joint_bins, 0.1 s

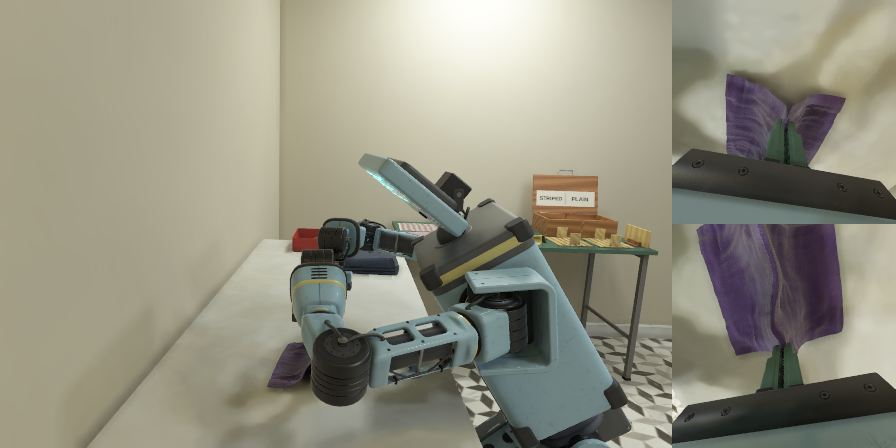R joints 124 37 -80 117 -83 90 -8, 439 -102 104, -1 16 -99, 100 -2 -1, 3. L joints 115 34 -70 116 -87 98 -10, 446 99 105, 0 -16 -99, 100 -1 0, 3. Torso joints 316. Base. Camera 315 1151 597, 9 -98 -19, -100 -10 3

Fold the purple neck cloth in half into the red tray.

133 127 132 125 134 133 127 0 133 126 132 124 134 132 128 0 128 128 128 128
